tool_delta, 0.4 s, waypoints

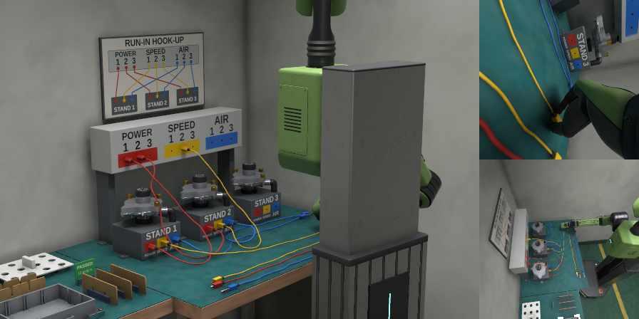R 291 718 2327, 41 80 44, -74 0 68, 10, tips 15 29 125, 15 64 125, 6 43 74, -10 40 66. Base. Camera 733, 0 21 98, 100 1 0

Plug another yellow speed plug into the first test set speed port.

R500500500500499500490t500508500i500493500m501500499r500500499 B500500500
